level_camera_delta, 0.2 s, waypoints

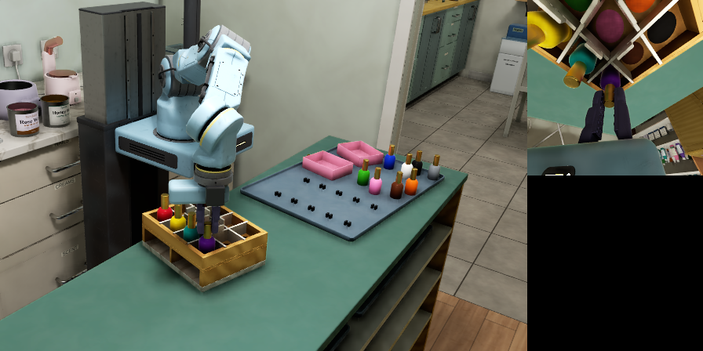R -58 527 931, 1 100 -6, 98 0 19, 14. Base. Camera 1524, 3 41 91, 100 -7 0

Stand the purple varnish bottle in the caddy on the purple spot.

R500501499500500500512
